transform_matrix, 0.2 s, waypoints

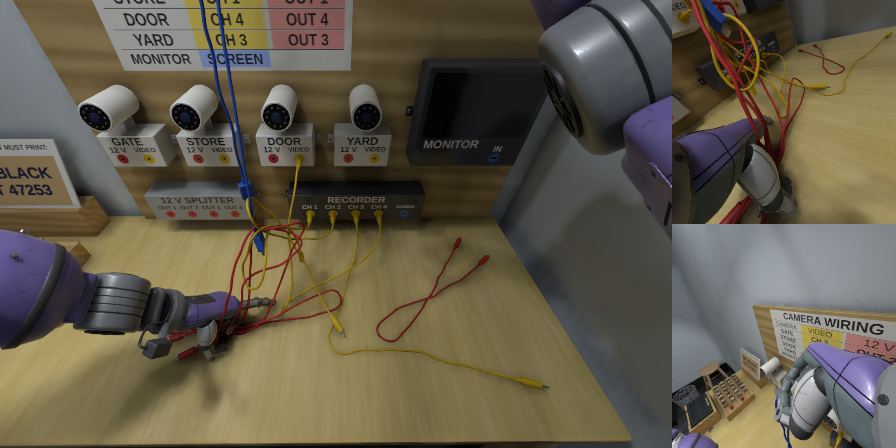R 549 124 542, -31 59 -75, 88 47 0, 0, tips 18 39 107, 19 51 109, 7 45 62, -10 43 56. L 416 191 -6, -20 -12 -97, -81 58 9, 51, tips 17 -27 106, 26 -143 97, 6 -43 73, -10 -40 66. Base. Head 0 43. Camera 178 0 515, 74 0 -68, 0 -100 0
right matrix: -0.346 0.884 -0.314 0.549 0.660 0.467 0.588 0.124 0.667 -0.004 -0.745 0.542; gripper: 0.000; thumb: 0.018 0.039 0.107; index: 0.019 0.051 0.109; middle: 0.007 0.045 0.062; ring: -0.010 0.043 0.056
left matrix: -0.556 -0.808 -0.195 0.416 -0.804 0.582 -0.122 0.191 0.212 0.089 -0.973 -0.006; gripper: 0.051; thumb: 0.017 -0.027 0.106; index: 0.026 -0.143 0.097; middle: 0.006 -0.043 0.073; ring: -0.010 -0.040 0.066
base: 0.000 0.000 0.000
head: -0.001 0.742

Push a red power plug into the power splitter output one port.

right matrix: -0.345 0.887 -0.307 0.537 0.662 0.462 0.591 0.118 0.666 0.000 -0.746 0.564; thumb: 0.019 0.051 0.099; index: 0.022 0.040 0.100; middle: 0.007 0.045 0.063; ring: -0.010 0.043 0.055
left matrix: -0.561 -0.806 -0.187 0.416 -0.804 0.585 -0.111 0.192 0.199 0.088 -0.976 -0.007; thumb: 0.017 -0.027 0.107; middle: 0.006 -0.044 0.074; ring: -0.010 -0.040 0.065
